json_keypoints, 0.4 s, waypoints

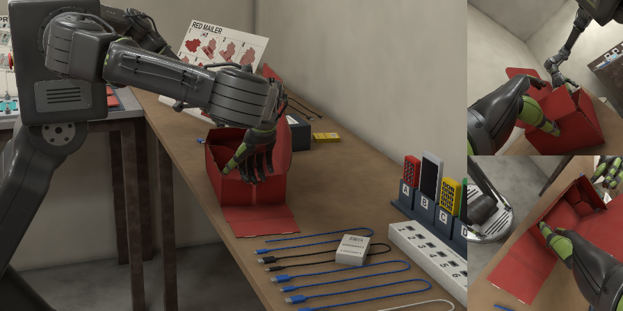R 407 -134 868, 4 -31 -95, 0 95 -31, 0, tips 64 96 79, 23 80 105, 5 84 111, -13 78 106, -32 68 91. L 429 143 913, 2 -86 -51, -1 51 -86, 96, tips 15 10 124, 23 -101 125, 6 -103 125, -10 -40 66, -22 -39 60. Base. Camera -49 -1480 1471, 27 90 -35, 96 -29 -1
{"right": {"points": [401.6, -96.5, 981.4, 406.7, -143.8, 870.8, 406.8, -124.8, 864.5], "thumb": [64.3, 95.9, 79.3], "index": [22.8, 80.4, 104.9], "middle": [4.7, 83.7, 111.2], "ring": [-13.4, 77.6, 105.6], "little": [-31.7, 68.4, 91.0]}, "left": {"points": [426.6, 245.8, 974.6, 428.0, 172.6, 863.2, 429.7, 113.1, 962.7], "thumb": [14.8, 10.2, 123.6], "index": [23.4, -101.4, 125.5], "middle": [6.3, -102.8, 125.0], "ring": [-10.2, -40.0, 65.9], "little": [-21.6, -38.8, 59.8]}, "base": [0.0, 0.0, 0.000]}

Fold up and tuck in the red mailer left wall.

{"right": {"points": [401.7, -96.3, 971.2, 405.0, -147.2, 862.1, 405.0, -128.5, 855.2], "thumb": [64.1, 96.0, 79.1], "index": [24.3, 83.2, 107.0], "middle": [3.9, 84.3, 111.4], "ring": [-15.3, 80.8, 107.7], "little": [-31.7, 69.2, 91.4]}, "left": {"points": [426.3, 237.4, 976.5, 427.7, 165.9, 864.7, 429.4, 105.7, 960.6], "thumb": [14.8, 8.0, 123.8], "index": [23.4, -100.8, 125.0], "middle": [6.3, -101.5, 124.8], "ring": [-10.2, -40.0, 66.0], "little": [-21.1, -39.0, 59.8]}}
